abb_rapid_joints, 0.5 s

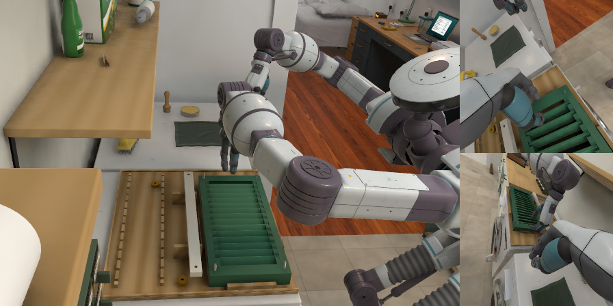R joints 93 88 -31 118 116 -79 -22, 554 -400 191, -1 -1 -100, 57 82 -1, 0, tips 22 51 153, 34 64 155, 9 63 154. L joints 136 13 -87 93 100 -80 -8, 659 -169 94, 2 39 -92, -3 92 38, 36, tips 21 -30 153, 30 -87 155, 5 -86 154. Torso joints 271. Base. Camera 873 1059 825, -14 -87 -48, -99 12 7
T_ROB_R: MoveAbsJ [93.3,88.4,-31.0,118.4,115.7,-79.1,-21.8], vmax, fine, tool0;
T_ROB_R: g_MoveTo 0.0;
T_ROB_R: Set_thumb [21.5,50.8,152.6];
T_ROB_R: Set_index [33.8,63.7,154.6];
T_ROB_R: Set_middle [8.5,63.0,153.8];
T_ROB_L: MoveAbsJ [135.8,12.6,-87.2,93.1,99.7,-79.9,-8.2], vmax, fine, tool0;
T_ROB_L: g_MoveTo 36.3;
T_ROB_L: Set_thumb [21.4,-30.0,152.9];
T_ROB_L: Set_index [30.1,-87.4,154.9];
T_ROB_L: Set_middle [5.5,-86.1,154.3];
Set_torso [270.8];
Set_base [0.0,0.0,0.0];

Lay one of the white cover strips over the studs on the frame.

T_ROB_R: MoveAbsJ [93.3,88.5,-31.0,118.3,115.9,-79.0,-21.9], vmax, fine, tool0;
T_ROB_R: g_MoveTo 0.1;
T_ROB_R: Set_thumb [21.5,52.5,152.2];
T_ROB_R: Set_index [33.0,61.9,154.0];
T_ROB_R: Set_middle [9.0,63.1,153.6];
T_ROB_L: MoveAbsJ [137.7,18.2,-88.0,96.6,94.9,-76.7,7.4], vmax, fine, tool0;
T_ROB_L: g_MoveTo 36.0;
T_ROB_L: Set_thumb [21.6,-29.9,153.0];
T_ROB_L: Set_index [30.1,-86.1,154.8];
T_ROB_L: Set_middle [5.4,-86.3,154.4];
Set_base [-0.1,0.0,0.0];
